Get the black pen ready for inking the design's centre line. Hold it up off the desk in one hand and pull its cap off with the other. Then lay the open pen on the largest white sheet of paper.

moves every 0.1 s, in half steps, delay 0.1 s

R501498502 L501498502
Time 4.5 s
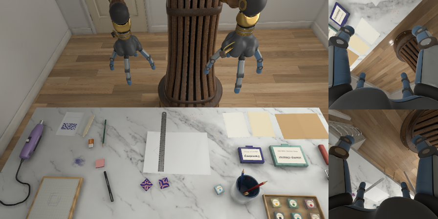C552 R447666449500600500600500496196t500390679i609500679m500609679r391500679e426599552 L564643411500600500400500504195t500610679i610500679m500390679r390500679e526579508

R500494494t500506500i494500500m500494500r506500500 L502496501
R497486481498502499500t500512500i489500500m500489500r511500500 L501492498499502502500
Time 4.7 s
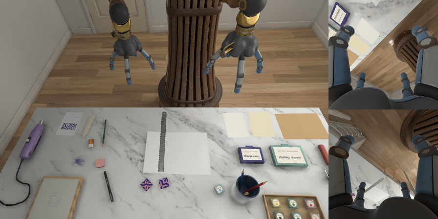C552 R447666449500600500600500496196t500391679i609500679m500609679r391500679e426599552 L564643411500600500400500504195t500610679i610500679m500390679r390500679e526579508

R499486481496502499500t500511500i489500500m500489500r511500500e518510486 L501492498
Rt500508500i489500500m500489500r511500500e534516497
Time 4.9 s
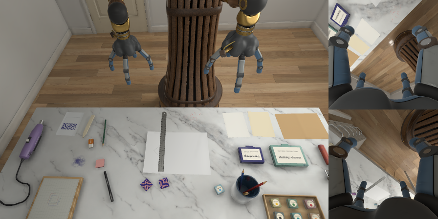C552 R446664447501600499600499495181t500400679i601500679m500601679r399500679e427599550 L563642410500600500400500505195t500610679i610500679m500390679r390500679e526578507

Rt500505500i489500500m500489500r511500500e545520502
Rt500505500i489500500m500489500r511500500e549520501 L503498505
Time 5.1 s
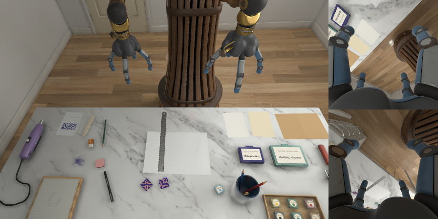C552 R447664446501600499600499495168t500405679i592500679m500592679r408500679e433602550 L563642410500600500400500505195t500610679i610500679m500390679r390500679e526578507

R501498502t500506500i489500500m500489500r511500500e548518499
Rt500507500i489500500m500489500r511500500e549518497
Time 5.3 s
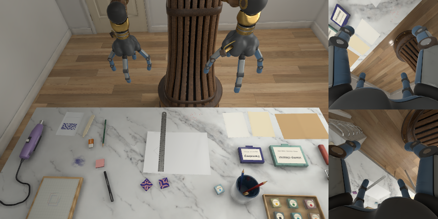C552 R447664446501600498600498495160t500408679i587500679m500587679r413500679e435603551 L563642410500600500400499505195t500610679i610500679m500390679r390500679e526578507

Rt500508500i489500500m500489500r511500500e549516495
Rt500508500i489500500m500489500r511500500e547516494
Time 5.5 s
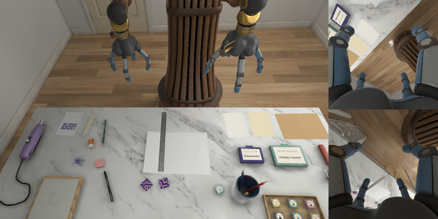C552 R447664446502600498600498495145t500414679i579500679m500579679r421500679e443606551 L563642410500600500400500505195t500610679i610500679m500390679r390500679e526578507

Rt500509500i489500500m500489500r511500500e545514494
Rt500509500i489500500m500489500r511500500e544512491
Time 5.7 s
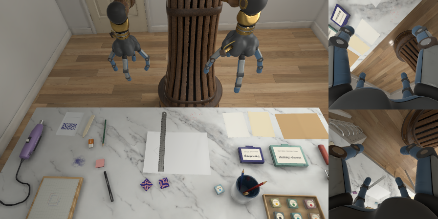C552 R447664446501600498600498495136t500418679i574500679m500574679r426500679e445607551 L563642410500600500400500505195t500610679i610500679m500390679r390500679e526578507

Rt500509500i488500500m500488500r512500500e544510491
Rt500509500i488500500m500488500r512500500e542510491
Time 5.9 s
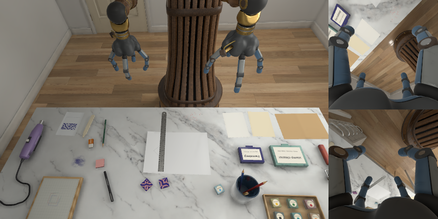C552 R447664446501600498600499495120t500425679i565500679m500565679r435500679e452608550 L563642410500600500400500505195t500610679i610500679m500390679r390500679e526578507

Rt500510500i488500500m500488500r512500500e540508490
Rt500512500i487500500m500487500r513500500e538508490
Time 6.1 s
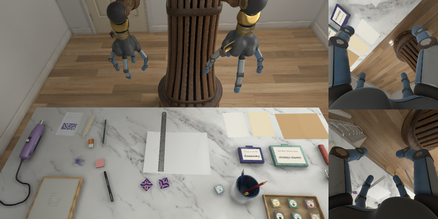C552 R446664446501600498600499495110t500430679i560500679m500559679r441500679e454609550 L563642410500600500400500505195t500610679i610500679m500390679r390500679e526578507

Rt500512500i487500500m500487500r513500500e534506491
Rt500513500i487500500m500487500r513500500e532506490
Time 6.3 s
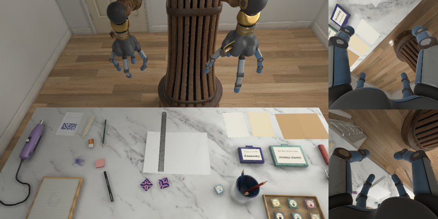C552 R446664446501600498600499495091t500440679i550500679m500550679r450500679e459610550 L563642410500600500400500505195t500610679i610500679m500390679r390500679e526578507

Rt500513499i487500499m500487499r513500499e530504490
Rt500513499i487500499m500487499r513500499
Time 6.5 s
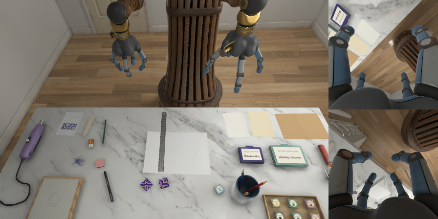C552 R446664446501600498600499495074t500448679i542500679m500542679r458500679e461610549 L563642410500600500400500505195t500610679i610500679m500390679r390500679e526578507

Rt500513500i488500500m500488500r512500500e524502490
Rt500512500i495500500m500495500r505500500
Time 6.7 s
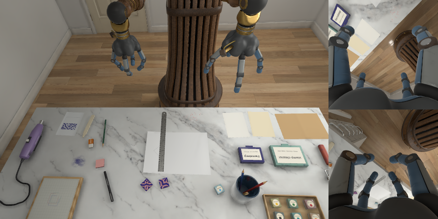C552 R447664446501600499600499495062t500454679i536500679m500536679r464500679e462610549 L563642410500600500400500505195t500610679i610500679m500390679r390500679e526578507

Rt500512500i495500500m500495500r505500500e524502490
R500488485498500499500t500502499i495500498m500495498r505500498 L500494500499502502500t500495500i495500500m500505500r505500500
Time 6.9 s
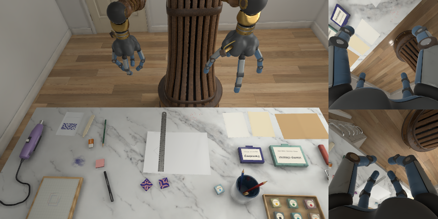C552 R446664446501600499600499495051t500462679i532500679m500532679r468500679e464610549 L563642410500600500400500505195t500610679i610500679m500390679r390500679e526578507

R490468454495504496500t500508496i484500493m500484493r516500493 L497482495499504504500t500489500i489500500m500511500r511500500
R487452426493506496500t500504500i499500500m500499500r501500500 L495468488498506506500t500489500i488500500m500512500r512500500
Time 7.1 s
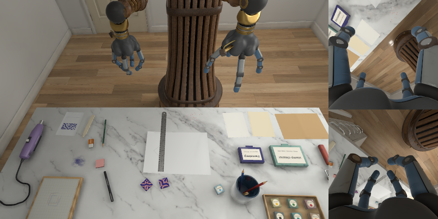C552 R446662443502600497600498495044t500465678i529500678m500529678r471500678e467611547 L563641410499600500400499506193t500606679i606500679m500394679r394500679e526578507

R485446413491506495500t500502501i504500502m500504502r496500502 L492458483498508508500t500491500i489500500m500511500r511500500
R483444410488506497500t500500503 L489450480499510510500t500494500i489500500m500511500r511500500
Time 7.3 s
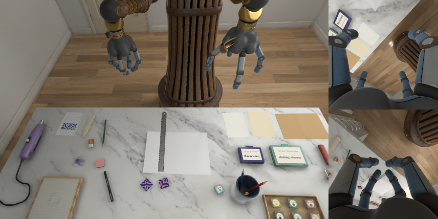C552 R444657434504600494600495493035t500470677i524500676m500524676r476500676e474611537 L562637408496600499400496509176t500598679i598500679m500402679r402500679e525577505

R481442412488506497500t500503499i495500498m500495498r505500498 L486446482499510510500t500495500i489500500m500511500r511500500
R481442412488506497500t500501500i501500501m500501501r499500501 L486444484497512510500t500494500i489500500m500511500r511500500e483462462
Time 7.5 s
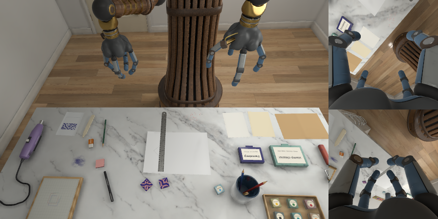C552 R442651423506599490599493491040t500469679i529500678m500529678r471500678e482609524 L560632405492600499401493512165t500594679i591500679m500409679r409500679e524575502

R483442412488506497500i502500501m500502501r498500501 L486444482497512510500t500493500i489500500m500511500r511500500e468440456
R483442412488506497500t500499501 L484444481499510510500t500492500i489500500m500511500r511500500e462422450
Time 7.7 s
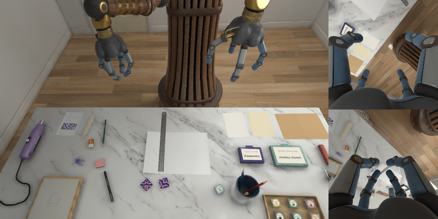C552 R439643411509598485599489488038t500470678i528500678m500528678r472500678e488603506 L558624403488599498402488518152t500589679i582500679m500418679r418500679e520567497

R481442412488506497500 L487444480499510510500t500492500i489500500m500511500r512500500e462412448
R483442410488508497500 L487444480499512510500t500491500i488500500m500512500r512500500e466408449
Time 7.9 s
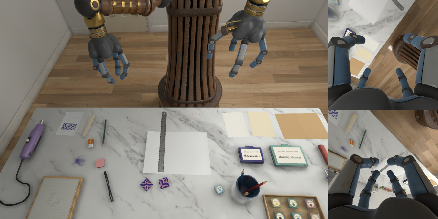C552 R437638403510598482598488487040t500470679i529500679m500529679r471500679e489600500 L556620401485599499403485521142t500585679i577500679m500423679r423500679e518563494

R483442410488508497500 L487446480499512510500t500491500i488500500m500512500r512500500e474412451
R483442410486506496500 L489444480497512510500t500491500i488500500m500512500r512500500e483422456
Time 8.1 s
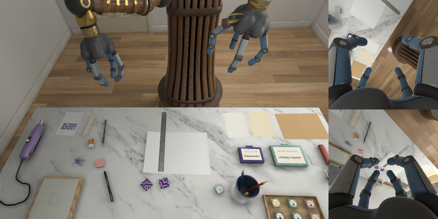C552 R435632393511597478598485485040t500470679i529500679m500529679r471500679e489595490 L554614398480598499405481526129t500579679i570500679m500430679r430500679e514553489

R485442413486506496500 L486444482498512508500t500491500i488500500m500512500r512500500e488424459
R485442413486506496500 L486444482500510508500t500490500i488500500m500512500r512500500e495424459
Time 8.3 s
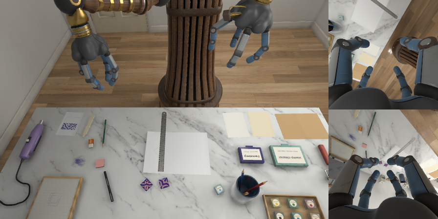C552 R433626383513596474597482484040t500470679i529500679m500529679r471500679e488589481 L553608396477597499407478531116t500573679i563500679m500437679r437500679e512544485

R483442412487506494500 L486444482499510510500t500488500i488500500m500512500r512500500e497420460
R483444410487508494500 L489444480499510510500t500488500i487500500m500513500r513500500e500422461
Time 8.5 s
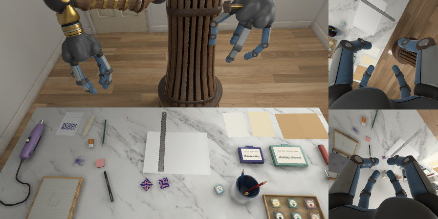C552 R430619370515594468596479482040t500470679i529500679m500529679r471500679e486579469 L550600393472596500410474535099t500565679i554500679m500446679r447500679e510531479

R483444410488508497500 L487444480499512510500t500488500i487500500m500513500r513500500e504422462
R485442411488506497500 L487444480499512510500t500487500i487500500m500513500r513500500e510434465
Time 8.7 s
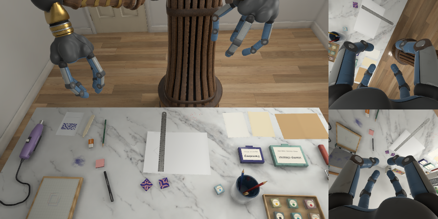C552 R428614362516592465595476481040t500470679i529500679m500529679r471500679e484576466 L549596391470595501412472538087t500559679i548500679m500452679r452500679e510527477

R485442413487506494500 L489444480497510510500t500487500i487500500m500513500r513500500e514434464
R485442413487508494500 L488446482497510510500t500487500i488500500m500512500r512500500e516430465
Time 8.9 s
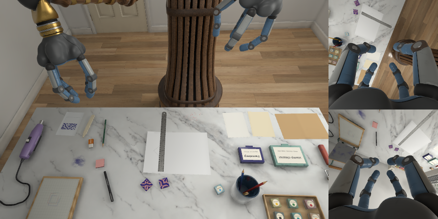C552 R426608352517591462594474480040t500470679i529500679m500529679r471500679e481569459 L547590389466594501415469542071t500550679i540500679m500460679r460500679e510519474

R485442413486508496500 L488446482499512510500t500487499i494500499m500506499r506500499e520438466
R484442415486506496500 L488452484500510508500t500487499i495500499m500505499r504500499e521440468
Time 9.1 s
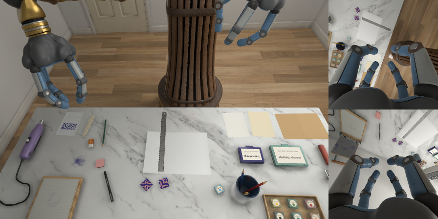C552 R424602342518589458593471478040t500470679i529500679m500529679r471500679e477561454 L545584386462593502418466546055t500542679i533500679m500467679r467500679e511511471

R485446417487506494500 L491462487498508506500t500497499i494500498m500506498r506500498e517448478
R489452428488506497500 L494470492498506506500t500493496i483500493m500517493r517500493e517468482
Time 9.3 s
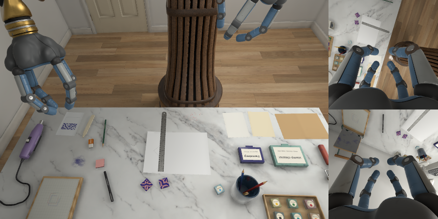C552 R422596332519587454592468478040t500470679i529500679m500529679r471500679e473553449 L544579384460592503421463549045t500534678i531500679m500469679r469500679e513504469

R494466453490504497500 L497480497499504504500t500497500i500500501m500500501r500500501
R499478475 L502488499499502502500t500499501i505500502m500495502r495500502
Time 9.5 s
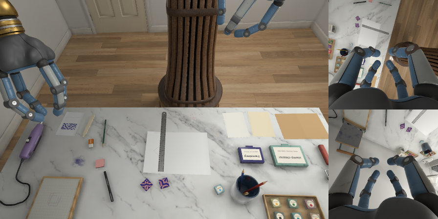C552 R420592324519585451591466477040t500470679i529500679m500529679r471500679e468545445 L543576383458591504423462551034t500532676i522500675m500478675r478500675e514500468

Lt500500502
R506496502498502501500 L503498503t500498499i497500498m500503498r503500498
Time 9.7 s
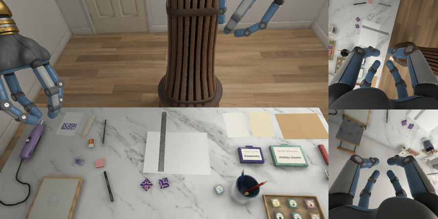C552 R419590322519584450591465477040t500470679i529500679m500529679r471500679e466542444 L543575383458591504423462551039t500531678i528500678m500472678r472500678e514499467

Lt500491496i485500493m500515493r515500493
Lt500501500i500500501m500500501r500500501
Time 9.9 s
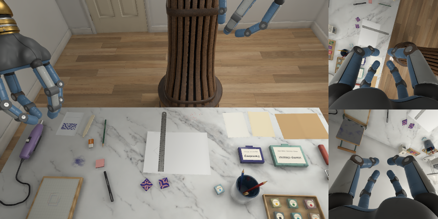C552 R420590322519584449591466477040t500470679i529500679m500529679r471500679e466542444 L543575383458591504423462551036t500530677i526500677m500474677r474500677e514499467

Lt500498499i498500499m500502499r502500499
Lt500503503i510500504m500490504r490500504
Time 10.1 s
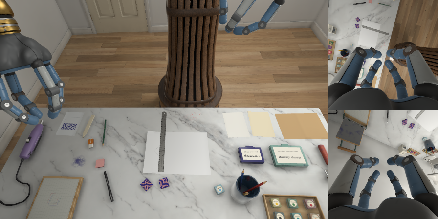C552 R420590322519584449591466477040t500470679i529500679m500529679r471500679e466543444 L543576383458591504423462551031t500528677i522500676m500478676r478500676e514499467

R502496507 L503498505
R504494507 L505496505t500502502
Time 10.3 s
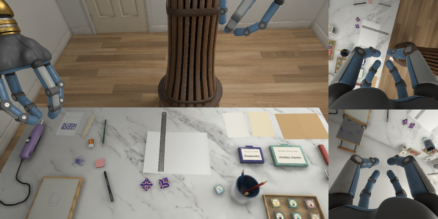C552 R420590322519584449591466477040t500470679i529500679m500529679r471500679e467543444 L543576383458591504423462551037t500529678i528500678m500472678r472500678e514499467

Lr498500501
hold
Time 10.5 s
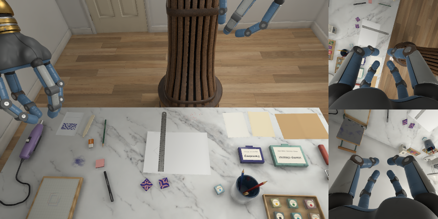C552 R420590322519584449591466477040t500470679i529500679m500529679r471500679e467543445 L543575383458591504423462551039t500530679i530500679m500470679r470500679e514499467

hold
hold
R503500503 L503502503
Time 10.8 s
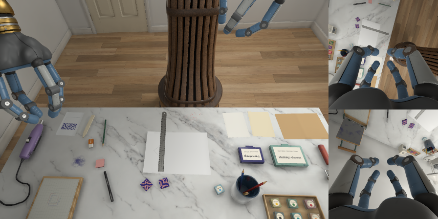C552 R420590322519584449591466477040t500470679i529500679m500529679r471500679e467543445 L543575383458591504423462551040t500530679i530500679m500470679r470500679e514499467

R503504503e486496496 L503506503e508510492
R503510505e486504496 L503512503e507518491
